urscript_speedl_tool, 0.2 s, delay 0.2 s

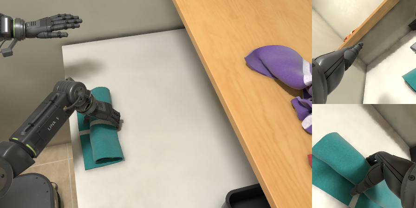R -153 826 535, -18 98 0, 95 17 27, 81, tips 13 -10 103, 18 89 104, 3 90 105, -10 90 102, -23 88 86. L -264 639 698, 59 79 15, -77 61 -20, 25, tips 47 -87 63, 22 -121 81, 3 -129 86, -15 -122 82, -33 -103 71. Base. Camera 851, 3 81 59, 100 -4 0

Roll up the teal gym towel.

speedl(in_tool([0.000, 0.000, 0.000, 0.00, 0.00, 0.00]), a=5) # right
rq_move(65) # right
set_thumb([0.000, 0.058, 0.004]) # right
set_index([0.000, -0.050, 0.002]) # right
set_middle([0.000, -0.048, 0.000]) # right
set_ring([0.000, -0.045, 0.000]) # right
set_little([0.000, -0.033, 0.016]) # right
speedl(in_tool([0.000, 0.000, 0.000, 0.00, 0.00, 0.00]), a=5) # left
rq_move(175) # left
set_thumb([0.000, 0.000, 0.000]) # left
set_index([0.000, 0.000, 0.000]) # left
set_middle([0.000, 0.000, 0.000]) # left
set_ring([0.000, 0.000, 0.000]) # left
set_little([0.000, 0.000, 0.000]) # left
set_base([0.000, 0.000, 0.00])
